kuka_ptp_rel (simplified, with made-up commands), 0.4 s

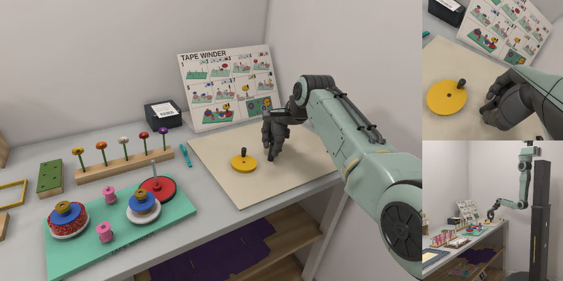R joints 9 -3 102 2 -62 -3, 558 -46 58, 0 0 -100, 100 -10 0, 25, tips 19 34 148, 31 78 150, 8 78 150, -14 48 80. Torso joints 816. Base. Camera -12 271 483, 82 -18 -54, -21 -98 0

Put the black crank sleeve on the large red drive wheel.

PTP_REL {A1 0.07, A2 -0.01, A3 -0.01, A4 0.06, A5 0.01, A6 -0.08}
GRIP(15.3)
SET_thumb({thumb_x 0.4, thumb_y 7.6, thumb_z 0.1})
SET_index({index_x -0.3, index_y -4.9, index_z 0.0})
SET_middle({middle_x 0.0, middle_y -6.9, middle_z 0.0})
SET_ring({ring_x 0.0, ring_y -0.1, ring_z 1.6})
